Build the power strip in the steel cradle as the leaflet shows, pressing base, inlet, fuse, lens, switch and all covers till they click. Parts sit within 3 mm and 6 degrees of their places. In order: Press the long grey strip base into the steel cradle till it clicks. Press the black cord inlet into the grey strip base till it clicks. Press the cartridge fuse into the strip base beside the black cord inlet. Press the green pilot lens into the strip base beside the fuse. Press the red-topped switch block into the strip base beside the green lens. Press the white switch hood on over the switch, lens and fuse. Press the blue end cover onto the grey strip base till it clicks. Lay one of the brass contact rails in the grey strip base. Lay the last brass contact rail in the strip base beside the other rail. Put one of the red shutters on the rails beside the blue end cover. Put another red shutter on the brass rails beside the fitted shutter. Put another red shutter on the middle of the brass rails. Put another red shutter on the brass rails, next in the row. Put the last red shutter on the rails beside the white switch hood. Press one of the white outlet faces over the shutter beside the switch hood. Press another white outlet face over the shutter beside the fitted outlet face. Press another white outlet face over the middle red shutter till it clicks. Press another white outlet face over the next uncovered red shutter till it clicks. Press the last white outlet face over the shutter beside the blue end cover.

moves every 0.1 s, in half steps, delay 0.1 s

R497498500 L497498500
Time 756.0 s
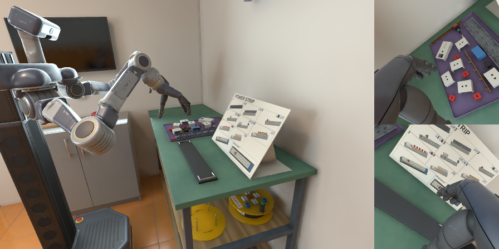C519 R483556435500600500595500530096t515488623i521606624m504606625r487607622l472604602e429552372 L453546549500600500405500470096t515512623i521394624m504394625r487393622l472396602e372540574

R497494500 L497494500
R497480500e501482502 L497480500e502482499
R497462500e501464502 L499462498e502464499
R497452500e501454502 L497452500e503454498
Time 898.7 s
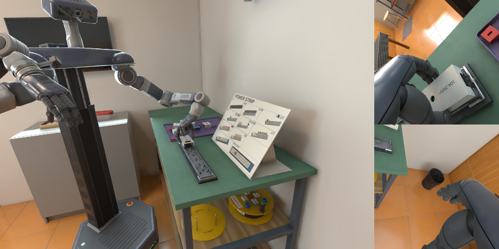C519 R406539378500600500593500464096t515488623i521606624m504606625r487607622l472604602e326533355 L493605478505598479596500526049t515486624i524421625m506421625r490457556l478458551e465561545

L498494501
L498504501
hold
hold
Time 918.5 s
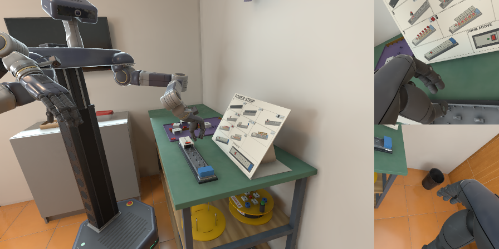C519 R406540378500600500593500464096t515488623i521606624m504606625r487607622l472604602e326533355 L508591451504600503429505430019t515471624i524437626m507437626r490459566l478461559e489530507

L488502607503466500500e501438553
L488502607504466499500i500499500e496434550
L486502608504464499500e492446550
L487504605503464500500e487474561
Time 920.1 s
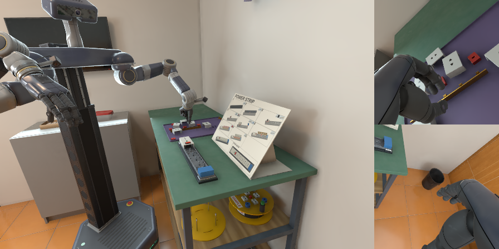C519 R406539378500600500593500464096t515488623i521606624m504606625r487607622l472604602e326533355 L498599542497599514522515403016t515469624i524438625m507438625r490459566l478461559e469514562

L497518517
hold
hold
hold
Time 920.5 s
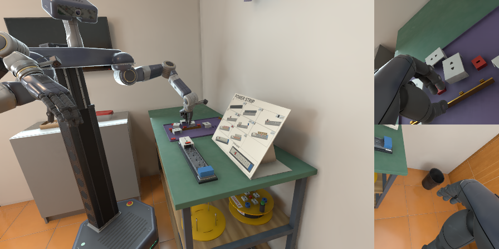C519 R406539378500600500593500464096t515488623i521606624m504606625r487607622l472604602e326533355 L498603545496599515525516404016t515469624i524438625m507438625r490459566l478461559e469515562

hold
hold
L497498500
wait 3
L500516500
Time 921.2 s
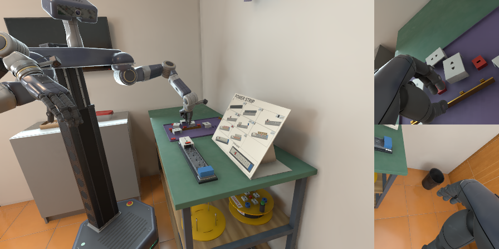C519 R406539378500600500593500464096t515488623i521606624m504606625r487607622l472604602e326533355 L498603544496599515525516404016t515469624i524438625m507438625r490459566l478461559e469515562

L500532500499498498500
L500536500e507522493
L498532501e507514493
L497524500
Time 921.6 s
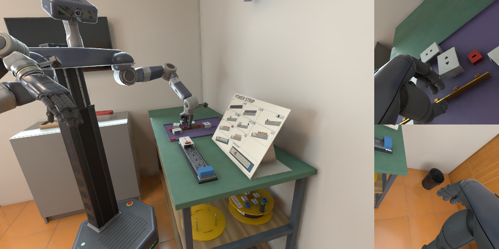C519 R406540378500600500593500464096t515488623i521606624m504606625r487607622l472604602e326533355 L498610545496599515526515405016t515469624i524438625m507438625r490459566l478461559e470519561

L497516500
L498508501
L498502501
hold
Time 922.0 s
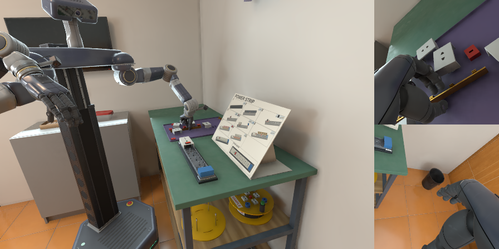C519 R406539378500600500593500464096t515488623i521606624m504606625r487607622l472604602e326533355 L498612544496599515526515405016t515469624i524438625m507438625r490459566l478461559e470521560

hold
Lt500495500i500505500m500505500
hold
Lt500495500i500505500m500506500
Lt500495500i500505500m500506500
Lt500495500i500505500m500506500
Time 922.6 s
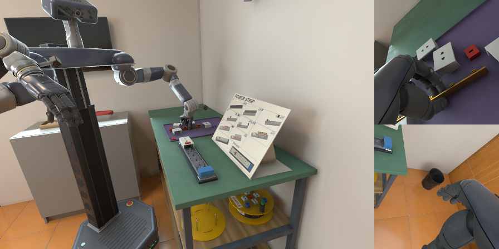C519 R406539378500600500593500464096t515488623i521606624m504606625r487607622l472604602e326533355 L498612544496599515526515405007t515465625i524443625m507443626r490459566l478461559e470521560

Lt500495500i500505500m500505500
L498492501t500498500m500502499
L498480501t501485494i498506497m499508495r500500499l501500499
L499466498500502500500t503471485i497513493m498514491r500500497l501500497
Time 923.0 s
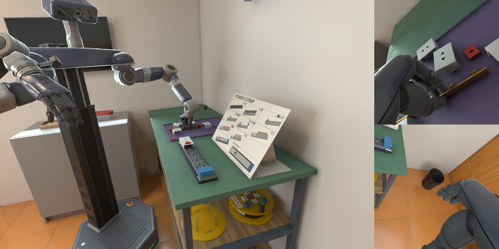C519 R406539378500600500593500464096t515488623i521606624m504606625r487607622l472604602e326533355 L498612544496599515526515405000t515462625i524447626m507447626r490459566l478461559e470521560

L499456496500504500500t505461477i495518490m498519488
L498452487500506500500t505463479r500500497
L498452477500510500500r500500497l501500498e504466495
L499464478500510500500l501500498
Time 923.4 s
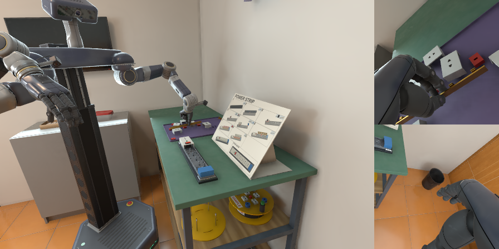C519 R406539378500600500593500464096t515488623i521606624m504606625r487607622l472604602e326533355 L498602542497599515522515404000t515459624i525449625m506448625r490460562l479461557e469514561

L499484488r500500497l500500498
Ll500500498
Lr500499497l500500498
hold
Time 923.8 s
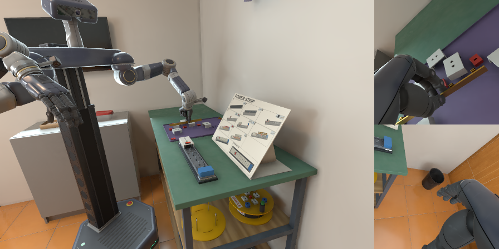C519 R406539378500600500593500464096t515488623i521606624m504606625r487607622l472604602e326533355 L498599540497599515519515403000t515459624i525449625m505448625r490459558l479461553e470512561

Lr500499498l500499498
L498496497500502500500
L499480474500512500500
L501466446498522501500r499499499l500499499
L502468423498530501500
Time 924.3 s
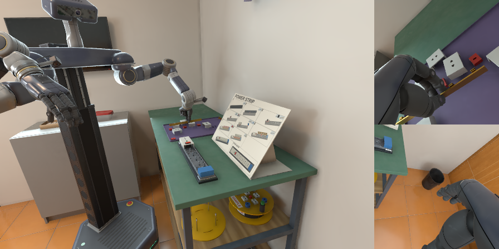C519 R406539378500600500593500464096t515488623i521606624m504606625r487607622l472604602e326533355 L498597538498599515515515402000t515459624i525449625m505448625r490459557l479460552e471511560

L502480410500536500500e539496448
L502490406500538500500e544498434
L502494406498536501500e539502438
L500498407498536501500e537504434
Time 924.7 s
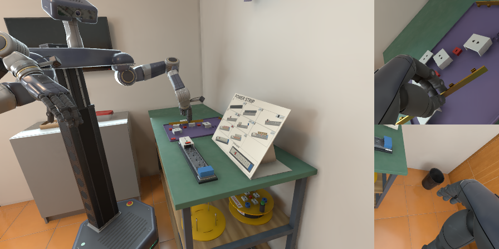C519 R406539378500600500593500464096t515488623i521606624m504606625r487607622l472604602e326533355 L499592516502599515487515402000t515459624i525449625m505448625r490458556l478459551e480510546

L501500408500538500500
L501500408500538500500
L501502408498538501500
L503502407498538501500e520504432
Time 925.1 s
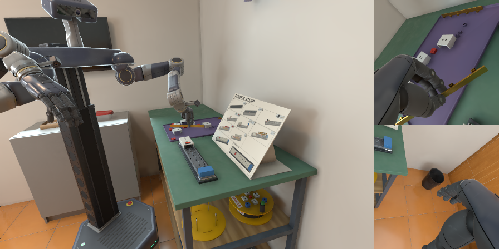C519 R406539378500600500593500464096t515488623i521606624m504606625r487607622l472604602e326533355 L499592498504599514463514408000t515459624i525449625m505448625r490458556l478459551e485512534

L503502407498536501500e517500427
L503502407498536501500t506463479i494518491r500499499l500499500e512500427
L500504407498538501500
L501506408499538498500
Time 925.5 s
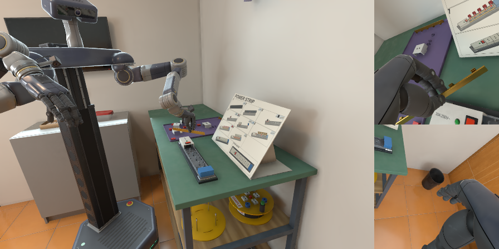C519 R406539378500600500593500464096t515488623i521606624m504606625r487607622l472604602e326533355 L500593478507599512439513422000t515459624i524449625m505448625r490458556l478459551e489512518

L501508408497538500500
L501508408498538501500e499500440
L504510409500538500500e496500439
L504512409500536500500e494506443
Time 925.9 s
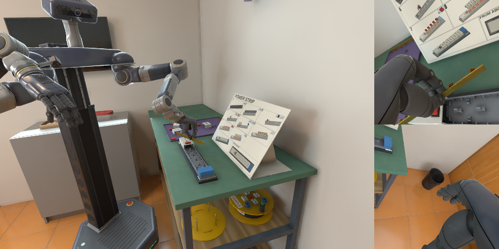C519 R406539378500600500593500464096t515488623i521606624m504606625r487607622l472604602e326533355 L501595454509599509417513446000t515459624i523448625m505448625r490457556l478458551e489514501

L502516410498536501500e492510447
L502522417498534501500e490516448
L502532430500530500500e490520455
L500540458499520498500e492524471
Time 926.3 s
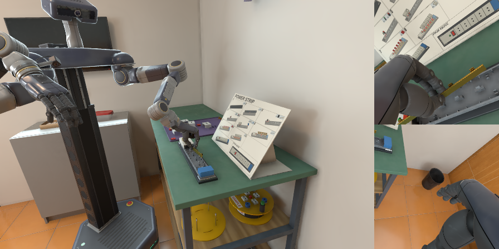C519 R406539378500600500593500464096t515488623i521606624m504606625r487607622l472604602e326533355 L501599437510599507406512467000t515459624i523448625m505448625r490457556l478458551e488516492

L498540484497508500500e494526482
L499524498497502500500
L500508503
hold
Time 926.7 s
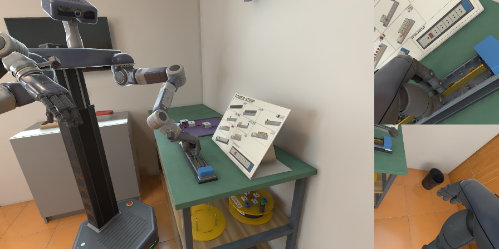C519 R406540378500600500593500464096t515488623i521606624m504606625r487607622l472604602e326533355 L502606430511599505404512476000t515459624i523448625m505448625r490457556l478458551e486520487

hold
hold
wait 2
L501500504
hold
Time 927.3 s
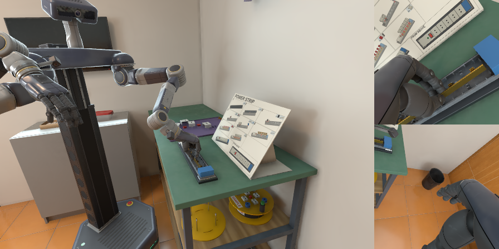C519 R406540378500600500593500464096t515488623i521606624m504606625r487607622l472604602e326533355 L502607431512599505404512476000t515459624i523448625m505448625r490457556l478458551e486521487

hold
hold
L500502503500504503500
L500506503499508506500
L500506503t505464479i496520490m499519489
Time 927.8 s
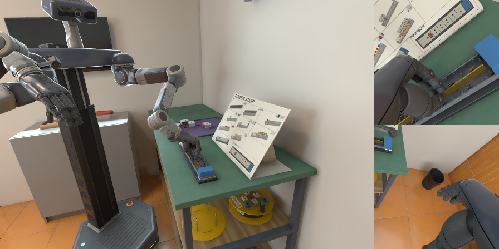C519 R406540378500600500593500464096t515488623i521606624m504606625r487607622l472604602e326533355 L502607431511599505403512477000t515459624i523448625m505448625r490457556l478458551e486521488

hold
hold
L498498501
hold
hold
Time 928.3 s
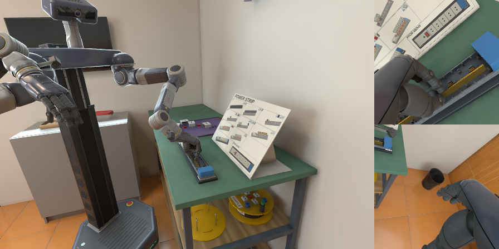C519 R406540378500600500593500464096t515488623i521606624m504606625r487607622l472604602e326533355 L502608431509599504403510479000t515459624i522448625m506449625r490457556l478458551e487521489

L500500500
L500504500
L500508503
hold
hold
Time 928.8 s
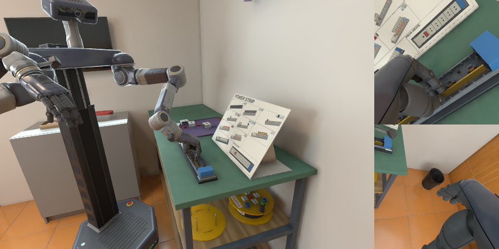C519 R406540378500600500593500464096t515488623i521606624m504606625r487607622l472604602e326533355 L502609431509599504403510479000t515459624i522448625m506449625r490457556l478458551e487522489

hold
L498496501
L498490501
hold
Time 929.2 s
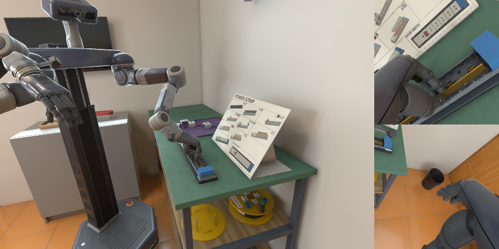C519 R406540378500600500593500464096t515488623i521606624m504606625r487607622l472604602e326533355 L502609431509599504403510479000t515459624i522448625m506449625r490457556l478458551e487521489

hold
L500498503
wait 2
L500500503503502500500
hold
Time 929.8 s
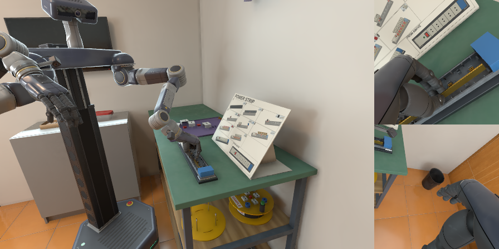C519 R406540378500600500593500464096t515488623i521606624m504606625r487607622l472604602e326533355 L502608431509599504403510479000t515459624i522448625m506449625r490457556l478458551e487521489

L498504501
L498506501
L500504503
hold
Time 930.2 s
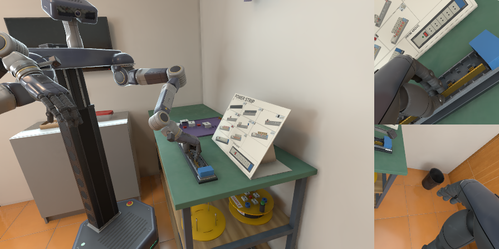C519 R406540378500600500593500464096t515488623i521606624m504606625r487607622l472604602e326533355 L502609431509599506403510480000t515459624i522448625m506449625r490457556l478458551e487522488

hold
hold
Lt502481492i499510496m499510495
Lt500501500i500501500m500501500
Lt500502500i500499500m500499500
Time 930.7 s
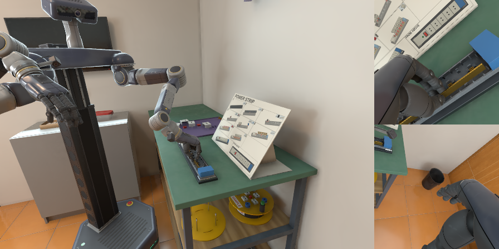C519 R406540378500600500593500464096t515488623i521606624m504606625r487607622l472604602e326533355 L502609431509599506403510480000t515459624i523447625m506448626r490457556l478458551e487522489

Lt500503500i500498500m500498500
Lt500504500i500497499m500497499
Lt500508500i500493499m500492499r500501502l500501501
Lt500510501i500493499m500491499r500503503l501502505
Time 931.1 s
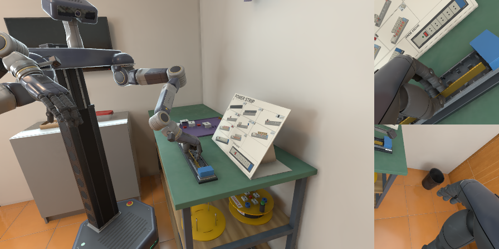C519 R406540378500600500593500464096t515488623i521606624m504606625r487607622l472604602e326533355 L502609431509599506403510480002t515461623i523443625m506444625r490457556l478458551e487522489

Lt500512502i500495500m500494500r500502506l500501503
Lt500512502m500498500r500501504l501502506
Lt500513503i501500501m500501500
L496494501t500514503r500500502
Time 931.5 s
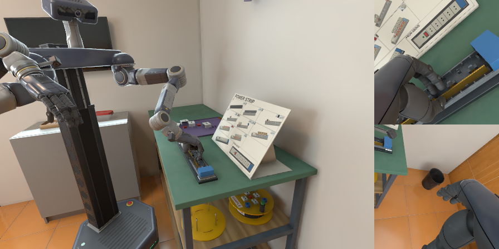C519 R406540378500600500593500464096t515488623i521606624m504606625r487607622l472604602e326533355 L502609431509599506403510480010t515463622i523438625m506438625r490460561l478460556e487522489

L494480499t500514503r500500502l500500502
L496468508t500513502r500500502e503476508
L501460522t500497500r500500502
L504462534t500492499r500500502l501500501
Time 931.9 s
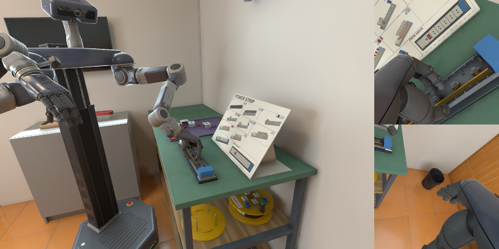C519 R406540378500600500593500464096t515488623i521606624m504606625r487607622l472604602e326533355 L502603433509599506403510480023t515477625i524438626m506439625r490460564l478461559e487517491

L507468544t500491499r500500502
L505478538
L502490520
hold
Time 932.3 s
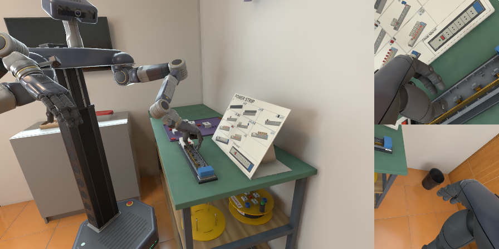C519 R406540378500600500593500464096t515488623i521606624m504606625r487607622l472604602e326533355 L503598439509599505403510480015t515468624i524438626m506439625r490460566l479461560e489514498

hold
hold
hold
L501476529e501476522
